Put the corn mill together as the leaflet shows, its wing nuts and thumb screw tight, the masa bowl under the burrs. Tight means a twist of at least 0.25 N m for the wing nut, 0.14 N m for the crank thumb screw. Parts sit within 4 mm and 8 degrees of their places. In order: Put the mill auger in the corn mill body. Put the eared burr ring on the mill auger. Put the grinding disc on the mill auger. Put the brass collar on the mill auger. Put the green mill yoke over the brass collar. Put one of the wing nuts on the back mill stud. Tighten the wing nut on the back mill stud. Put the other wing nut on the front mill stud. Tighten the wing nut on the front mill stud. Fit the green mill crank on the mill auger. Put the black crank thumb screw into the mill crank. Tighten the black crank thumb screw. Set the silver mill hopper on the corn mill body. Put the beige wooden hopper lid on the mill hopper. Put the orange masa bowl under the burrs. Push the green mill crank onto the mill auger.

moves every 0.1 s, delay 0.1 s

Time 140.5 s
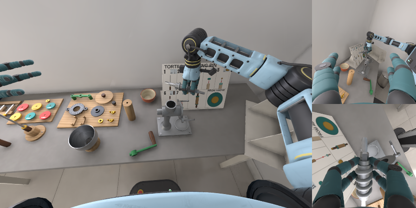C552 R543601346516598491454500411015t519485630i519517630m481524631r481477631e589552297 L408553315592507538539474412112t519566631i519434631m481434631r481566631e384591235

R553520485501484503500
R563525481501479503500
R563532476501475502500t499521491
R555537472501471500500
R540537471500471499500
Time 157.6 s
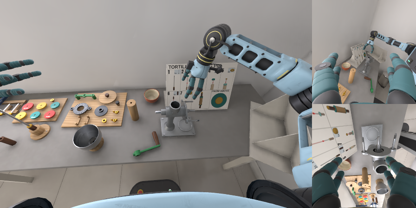C552 R539596345480598499494498400097t519443631i519557631m481557631r481443631e599553290 L408552315592507538539474411112t519566631i519434631m481434631r481566631e382591236

B512550526
B514556529
B514561531
B515565533
B516567534
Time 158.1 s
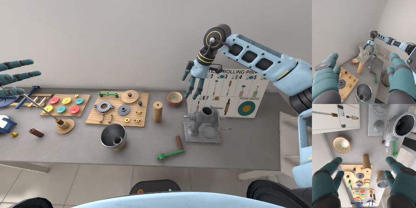C552 R539596345481598499494498400097t519443631i519557631m481557631r481443631e600552290 L408552315592507538539474412112t519566631i519434631m481434631r481566631e383591236

B517568535
B516568535
B515567534
B515564533
B515559531
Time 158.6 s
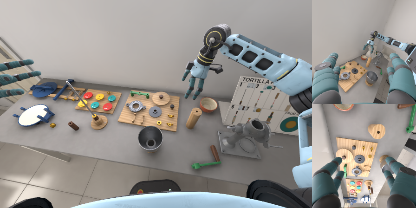C552 R539596345481598499494498400097t519443631i519557631m481557631r481443631e601552289 L408552315592507538539474412112t519566631i519434631m481434631r481566631e384591235

B513554528
B512548524
B510540520
B508532516
B506523512
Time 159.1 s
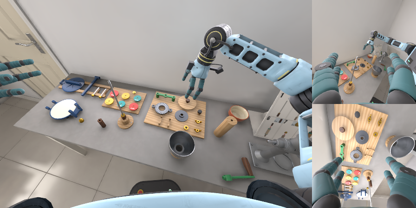C552 R540595345481598499494498400097t519443631i519557631m481557631r481443631e602552289 L408552315592507538539474411112t519566631i519434631m481434631r481566631e385591236

B504514508
hold
hold
hold
hold
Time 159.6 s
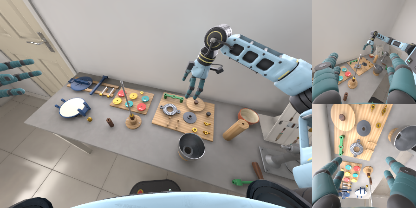C552 R540595345481598499494498400097t519443631i519557631m481557631r481443631e602552289 L408552315592507538539474411112t519566631i519434631m481434631r481566631e385591236

hold
hold
hold
hold
R497515503500501499500
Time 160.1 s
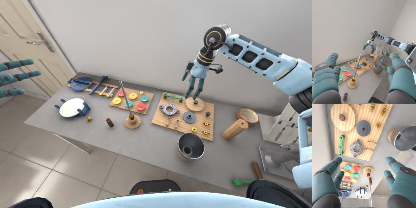C552 R539595345481598499494498400097t519443631i519557631m481557631r481443631e601552290 L408552315592507538539474411112t519566631i519434631m481434631r481566631e384591236

R490532507500502497500
R483552512500503495500
R478564515500504493500
R476572517501505491500
R476575517501505490500
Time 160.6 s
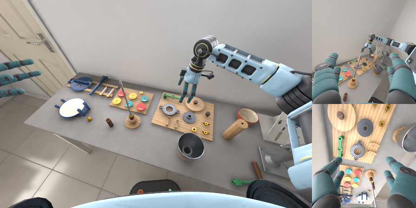C552 R535608349485599498492497400097t519443631i519557631m481558631r481443631e595557293 L408552315592507538539474412112t519566631i519434631m481434631r481566631e384591236

R476574516502505490500
R477570515502505492500
R481560513502504493500
R485548510502503495500
R491530506
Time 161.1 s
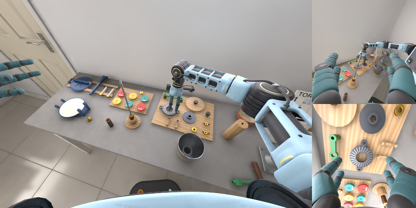C552 R526636356497600498485498401097t519443631i519557631m481558631r481443631e578567300 L408552315592507538539474412112t519566631i519434631m481434631r481566631e384591236

hold
R499505500
hold
hold
hold
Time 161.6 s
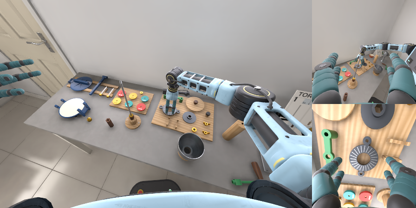C552 R524644357500600500484500401097t519443631i519557631m481558631r481443631e572570301 L408552315592507538539474411112t519566631i519434631m481434631r481566631e384591236

R501511500
R500522500
R500529500
R500528499
R501523499
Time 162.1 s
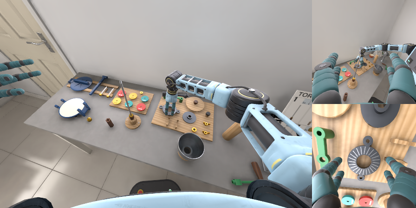C552 R524651358500600500483500401097t519443631i519557631m481558631r481443631e570573300 L408552315592507538539474412112t519566631i519434631m481434631r481566631e384591236

R501520498
R501513499
R501507499
hold
hold
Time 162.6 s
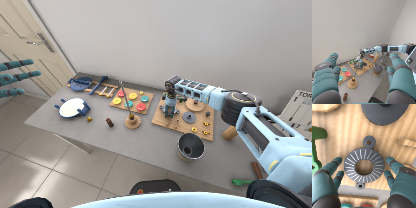C552 R524657358500600500484500401097t519443631i519557631m481558631r481443631e567576300 L408552315592507538539474411112t519566631i519434631m481434631r481566631e384591236

hold
Rt500506500i500494500m500495500r500505500
hold
Rt500506500i500494500m500495500
Rt500506500i500494500m500495500r500505500
Rt500506500i500494500m500495500r500505500
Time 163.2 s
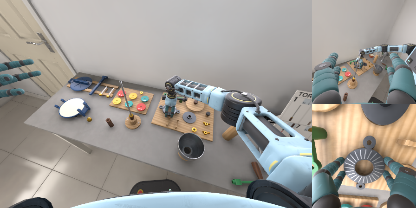C552 R524657358500600500483500401085t519450631i519551631m481553631r481447631e567576300 L408552315592507538539474411112t519566631i519434631m481434631r481566631e384591236

Rt500502500i500499500m500495500r500505500
Rt500500501m500499500r500505500
Rt500502500i500498500r500501500
Rt500509501i500487501m500489501r500509501
Rt500516500i500477500m500478500r500520500
R501497499t500520499i500469498m500470498r500528498
R501487499
R502475498500501501500m500472498
R506461495500503504500
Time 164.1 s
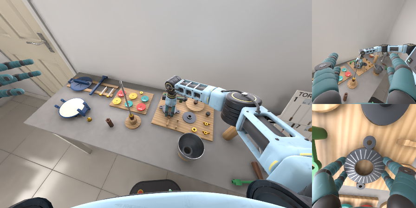C552 R524657358500600500484500401079t519453631i519549631m481549631r481453631e567576299 L408552315592507538539474411112t519566631i519434631m481434631r481566631e384591236

R513451490499507508500
R523443483497513518500
R532439476495520526500
R538438473492524533500
R539439472489526536500
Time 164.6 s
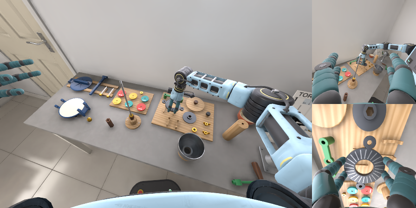C552 R528639353485599500472495404079t519454631i519549631m481549631r481453631e586570296 L408552315592507538539474411112t519566631i519434631m481434631r481566631e385591235

R538441473486526538500
R536444473483525538500
R536445474480524538500
R536444473478522538500
R537443473476519537500
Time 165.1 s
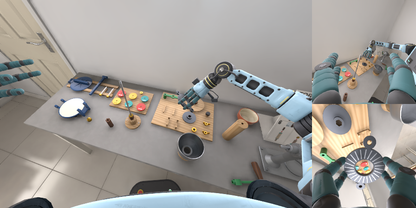C552 R541617343439579498452461422079t519453631i519549631m481548631r481453631e611567277 L408552315592507538539474411112t519566631i519434631m481434631r481566631e384591236

R537443473476516535500
R533448476479512530500
R527456480484508523500
R517471486490505515500
R509484492
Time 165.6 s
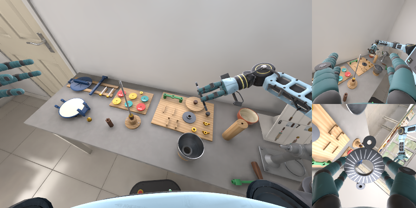C552 R553595333411545496463422449079t519453631i519548631m481548631r481453631e621562261 L408552315592507538539474411112t519566631i519434631m481434631r481566631e384591236

hold
hold
hold
hold
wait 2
R499498498
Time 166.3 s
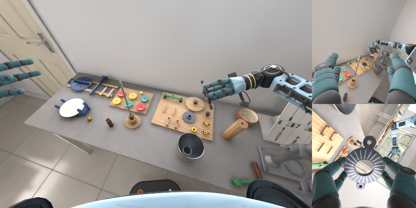C552 R555592331408538496468418453079t519453631i519548631m481548631r481453631e622561258 L408552315592507538539474411112t519566631i519434631m481434631r481566631e384591236

hold
hold
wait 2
B499495497
B497486492
B495475486
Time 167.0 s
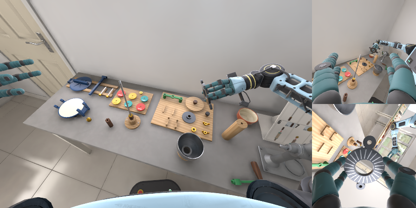C552 R555591331408539496468418453079t519453631i519548631m481548631r481453631e622561259 L408553315592507538539474412112t519566631i519434631m481434631r481566631e384591235

B494464480
B492455474
B489447469
B488441466
B487436463
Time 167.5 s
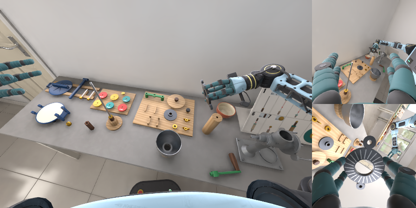C552 R555591331408538496468418453079t519453631i519548631m481548631r481453631e619561259 L408552315592507538539474412112t519566631i519434631m481434631r481566631e381591234

B486433461
B485431460
B486431461
Rt499519499i501471498m501472498r501526498 B486433462
Ri501471498m501472498r501526498 B487437463
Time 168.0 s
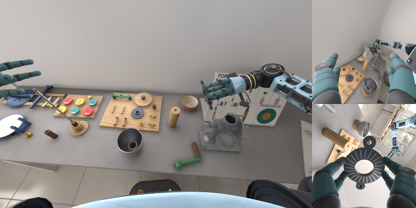C552 R555591331408538496468418453079t519453631i519548631m481548631r481453631e617561260 L408552315592507538539474411112t519566631i519434631m481434631r481566631e380591235

Ri501471498m501472498r501526498 B488442466
Ri501471498m501472498r501526498 B490449470
Ri501471498m501472498r501526498 B491457475
Ri501471498m501472498r501526498 B493466481
Ri501471498m501472498r501526498 B495476487
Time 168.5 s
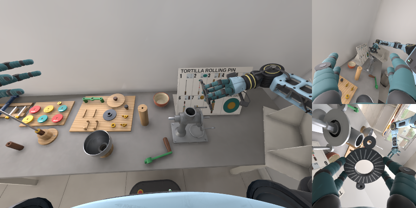C552 R554592331408538496468418453079t519453631i519548631m481548631r481453631e618561259 L407552315592507538539474411112t519566631i519434631m481434631r481566631e381591235

Ri501471498m501472498r501526498 B498487493
Ri501471498m501472498r501526498
Ri501471498m502472498r502526498
Ri502471498m502472498r502526498
Ri502471498m502472498r502526498
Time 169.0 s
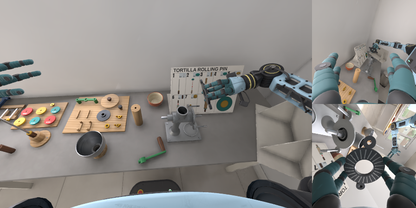C552 R555591331408538496468418453079t519453631i519548631m481548631r481453631e622561258 L408552315592507538539474412112t519566631i519434631m481434631r481566631e384591236

Ri502471498m502472498r502526498
Ri502471498m502472498r502526498
Ri502471498m502472498r502526498
Ri502471498m502472498r502526498
Ri502471498m502472498r502527498
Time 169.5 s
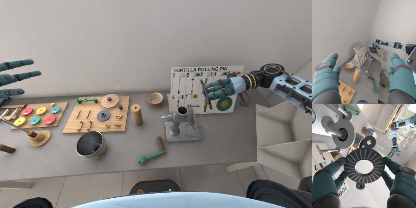C552 R555591331408538496468418453079t519453631i519548631m481548631r481453631e622561258 L408552315592507538539474411112t519566631i519434631m481434631r481566631e384591236

Ri502471498m502472498r502527498
Ri502471498m502472498r502526498
Ri502471498m502472498r502526498
Ri502471498m502472498r502526498
R501501498499500501500i502471498m502472498r502527498
R508511494496501505500i502471498m502472498r502527498
R516525490492503510500i502471498m502472498r502527498
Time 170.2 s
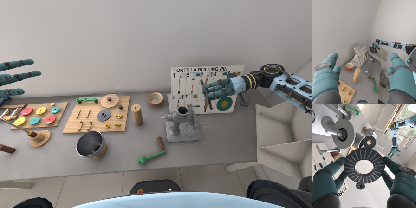C552 R555592331407538496468417453079t519453631i519548631m481548631r481453631e622561258 L408552315592507538539474411112t519566631i519434631m481434631r481566631e384591236

R524540485487504515500i502471498m502472498r502526498
R527551483483505519500i502471498m502472498r502526498
R523558482482503520500i502471498m502472498r502527498
R515560484483502520500i502471498m502472498r502527498
R508555487486501517500i502471498m502472498r502527498
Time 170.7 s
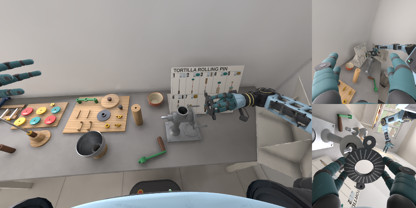C552 R563608325401515496486405471079t519453631i519548631m481548631r481453631e621566258 L408552315592507538539474411112t519566631i519434631m481434631r481566631e384591236

R503545491489500513500i502471498m502472498r502527498
R500529494494500508500i502471498m502472498r502527498
R499515496497500504500i502471498m502472498r502527498
Ri502471498m502472498r502527498
Ri502471498m502472498r502527498
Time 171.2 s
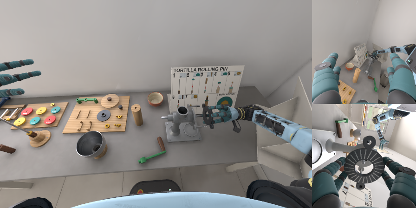C552 R565622323400500495501402482079t519453631i519548631m481548631r481453631e614579262 L408552315592507538539474412112t519566631i519434631m481434631r481566631e384591236

Ri502471498m502472498r502527498
Ri502471498m502472498r502527498
R498499499i502471498m502472498r502527498
R496499500i502471498m502472498r502527498
R494499500i502471498m502472498r502527498
R493499500i502471498m502472498r502527498
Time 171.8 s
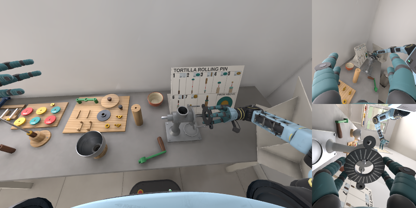C552 R564623323400500495501402483079t519453631i519548631m481548631r481453631e614579262 L408552315592507538539474411112t519566631i519434631m481434631r481566631e384591236

R492499500i502471498m502472498r502527498
R492499499i502471498m502472498r502527498
R492499499i502471498m502472498r502527498
R492499498t499519499i502471498m502472498r502527498
R492498498i502471498m502472498r502527498
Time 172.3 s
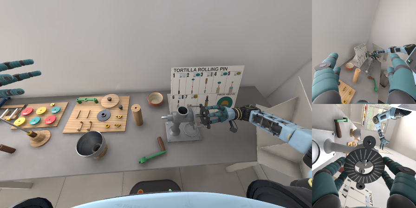C552 R561623323400500495501402483079t519453631i519548631m481548631r481453631e614579262 L408552315592507538539474411112t519566631i519434631m481434631r481566631e384591236

R492498498i502471498m502472498r502527498
R492499498i502471498m502472498r502527498
R493499499i502471498m502472498r502527498
R493499498i502471498m502472498r502527498
R493499498i502471498m502472498r502527498
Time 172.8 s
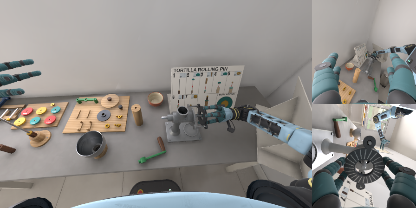C552 R558623323400500495501402483079t519453631i519548631m481548631r481453631e614579262 L408552315592507538539474411112t519566631i519434631m481434631r481566631e384591236

R493499498i502471498m502472498r502527498
R493499498i502471498m502472498r502527498
R492499498i502471498m502472498r502527498
R491499498i502471498m502472498r502527498
R500499499i502471498m502472498r502527498
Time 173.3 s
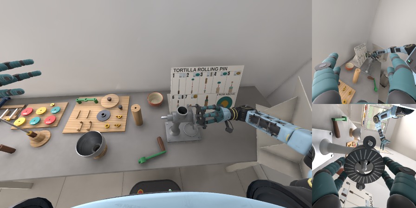C552 R556623323400500496501402482079t519453631i519548631m481548631r481453631e614579262 L408552315592507538539474411112t519566631i519434631m481434631r481566631e383591236

Ri502471498m502472498r502527498
Ri502471498m502472498r502527498
Ri502471498m502472498r502527498
Ri502471498m502472498r502527498
Ri502471498m502472498r502527498
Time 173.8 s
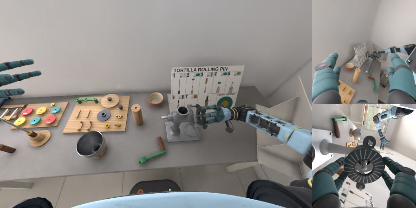C552 R557623323400500495501402482079t519453631i519548631m481548631r481453631e614580262 L408552315592507538539474411112t519566631i519434631m481434631r481566631e384591236

Ri502471498m502472498r502527498
R500499499i502471498m502472498r502527498
R501498499i502471498m502472498r502527498
Ri502471498m502472498r502527498
R500498498i502471498m502472498r502527498
R497498498i502471498m502472498r502527498
R494499498i502471498m502472498r502527498
R493499498i502472498m502472498r502527498
R490499498i502472498m502472498r502527498
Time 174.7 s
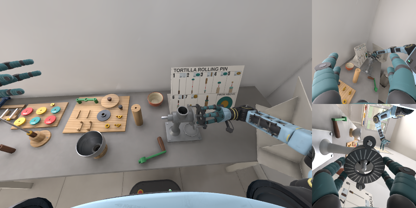C552 R556623323400500495501402483079t519453631i519548631m481548631r481453631e614579262 L408552315592507538539474411112t519566631i519434631m481434631r481566631e384591236

R499498499i502471498m502472498r502527498
R499499499i502471498m502472498r502527498
Ri502471498m502472498r502527498
Ri502471498m502472498r503527498
Ri502471498m503472498r503527498
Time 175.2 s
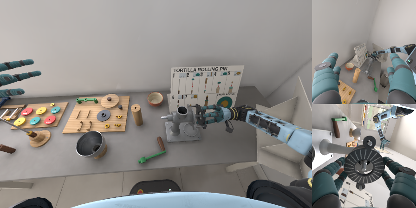C552 R556623323400500495501402483079t519453631i519548631m481548631r481453631e614579262 L408552315592507538539474411112t519566631i519434631m481434631r481566631e384591236

Ri502471498m503472498r503527498
Ri502471497m503472498r503527498
Ri502472497m503472498r503527498
R497498498i503472498m503472498r503527498
R496498498i503472498m503472498r503527498
Ri503472498m503472498r503527498
Ri503472498m503472498r503527498
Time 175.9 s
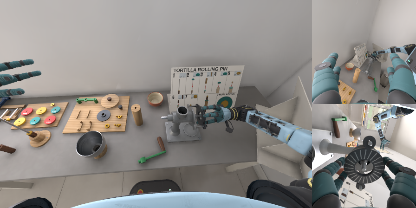C552 R556623323400500496501402483079t519453631i519548631m481548631r481453631e614579262 L408552315592507538539474411112t519566631i519434631m481434631r481566631e383591236

R497499498i503472498m503472498r503527498
R498499498i503472498m503472498r503527498
R498498498i503472498m503472498r503527498
R499498498i503472498m503472498r503527498
R500498498i503472498m503472498r503527498
R499497498i503472498m503472498r503527498
Ri503472498m503472498r503527498
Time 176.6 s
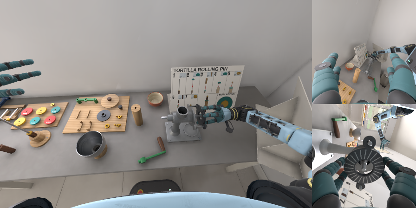C552 R556623323400500495501402483079t519453631i519548631m481548631r481453631e614579262 L408552315592507538539474412112t519566631i519434631m481434631r481566631e384591236

R500498500i503472498m503472498r503527498
R499499500i503472498m503472498r503527498
R498499499i503472498m503472498r503527498
R497499499i503472498m503472498r503527498
R497499499i503472498m503472498r503527498
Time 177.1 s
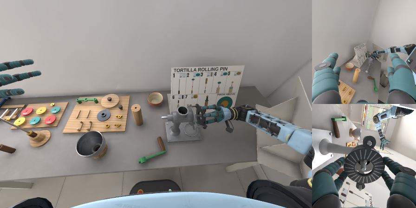C552 R556622323400500495501402483079t519453631i519548631m481548631r481453631e614579262 L408552315592507538539474411112t519566631i519434631m481434631r481566631e384591236

R496499499i503472498m503472498r503527498
Ri503472498m503472498r503527498
R496499498i503472498m503472498r503527498
R496498498i503472498m503472498r503527498
R496498499500499499500i503472498m503472498r503527498
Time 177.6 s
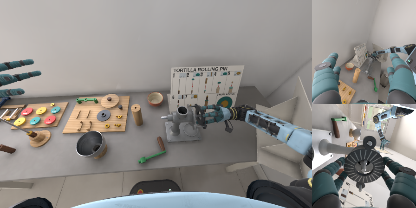C552 R556622323400500495501402483079t519453631i519548631m481548631r481453631e614580262 L408552315592507538539474411112t519566631i519434631m481434631r481566631e383591236

R498498499499498499500i503472498m503472498r503527498
R498499499i503472498m503472498r503527498
R497499498i503472498m503472498r503527498
R496499498i503472498m503472498r503527498
R495498498501500500500i503472498m503472498r503527498
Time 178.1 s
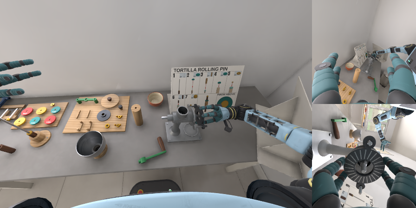C552 R554622323400501493501401483079t519453631i519548631m481548631r481453631e614580263 L408552315592507538539474411112t519566631i519434631m481434631r481566631e384591236

R496499498i503472498m503472498r503527498
R496499498502500499500i503472498m503472498r503527498
R496499499i503472498m503472498r503527498
R496499499i503472498m503472498r503527498
R496499499501500500500i503472498m503472498r503527498
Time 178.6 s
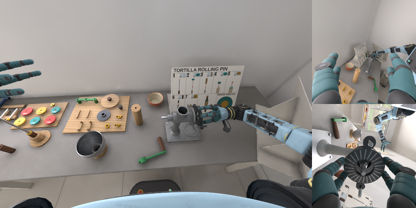C552 R553623323400501493500402482079t519453631i519548631m481548631r481453631e614580262 L408552315592507538539474411112t519566631i519434631m481434631r481566631e384591236

R496499498i503472498m503472498r503527498
R496499498i503472498m503472498r503527498
R496499498i503472498m503472498r503527498
R496499498499500500500i503472498m503472498r503527498
R495499498i503472498m503472498r503527498
